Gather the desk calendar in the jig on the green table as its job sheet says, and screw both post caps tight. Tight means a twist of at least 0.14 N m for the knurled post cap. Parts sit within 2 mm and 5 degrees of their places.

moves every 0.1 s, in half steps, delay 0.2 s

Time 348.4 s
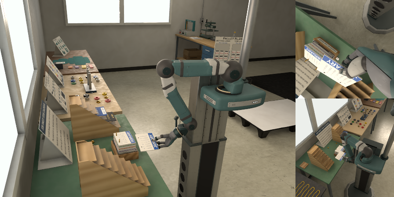C523 R514696556401505488503599511000t514539624i521553625m504554624e526586554

Rt504520492 B457500500
B468500500
B479500501
hold
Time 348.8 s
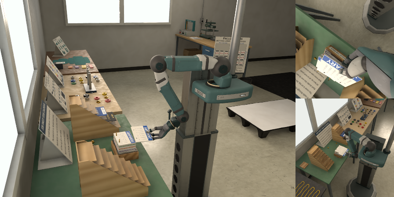C523 R506696578401505488503599511000t515539624i521553625m504554624e518586575

hold
hold
hold
hold
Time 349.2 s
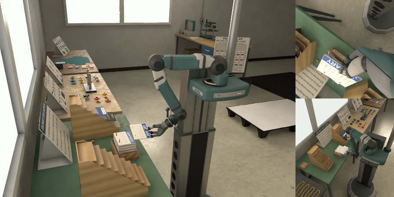C523 R505696582401505488503599511000t515539624i521553625m504554624e516586580

hold
hold
R477490497501500492500
R451480496503498484500
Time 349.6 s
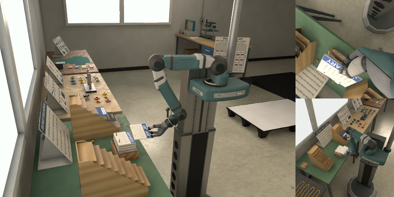C523 R505696582401505488503599511000t515539624i521553625m504554624e516586580

R433472493502496479500
R425470492502496475500
R428476490503496477500
R435484489502496481500
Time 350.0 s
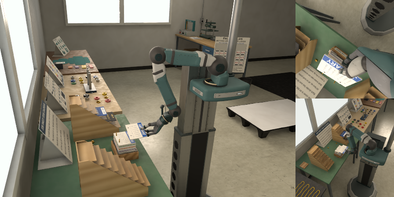C523 R496693581402514486513598513000t515539624i521553625m504554624e518572579

R448494488500498485500
R463502490500498491500
R481504494
R494500498501500498500
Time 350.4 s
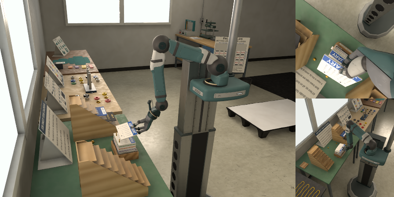C523 R483690579405528485525596515000t515539624i521553625m504554624e521559579

hold
R500500500500500500500t503520492m500496499
hold
R500500500
